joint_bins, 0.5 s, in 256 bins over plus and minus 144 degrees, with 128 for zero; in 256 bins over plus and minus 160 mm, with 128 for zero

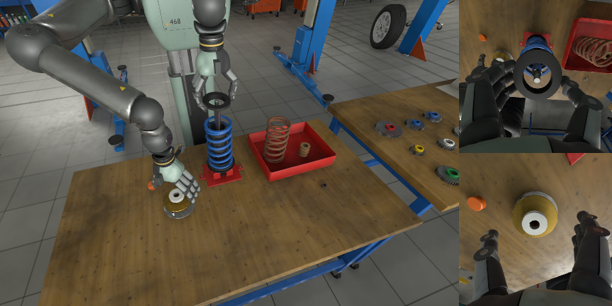R joints 84 31 -109 87 -67 -5 90, 540 -188 95, 0 0 -100, 56 83 0, 126, tips 0 -76 145, 23 74 147, 0 74 147, -23 74 147. L joints 121 11 -108 109 -68 25 98, 444 -4 348, 0 0 -100, 0 100 0, 76, tips 0 51 145, 23 -39 146, 0 -43 147, -23 -38 147. Torso joints 769. Base. Camera 990 -126 686, -67 20 -72, 30 95 -2

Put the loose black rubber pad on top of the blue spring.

128 128 128 128 128 128 128 255 128 128 128 128 128 128 128 128 128 128 128 128 126 127 126 128 130 125 129 140 128 128 128 128 128 128 128 128 128 128 128 128 129 128 128 128
